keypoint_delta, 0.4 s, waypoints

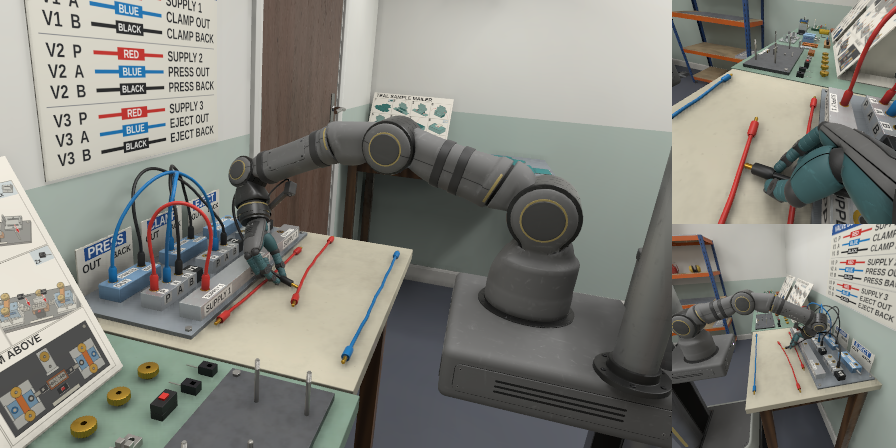R -81 387 842, 58 81 -10, -39 17 -91, 4, tips 13 27 104, 13 50 105, 5 36 62. Base. Camera 402, 2 31 95, 100 -7 0

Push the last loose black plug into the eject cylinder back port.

R500502500498501495502499504t500505500i501494500m500500500
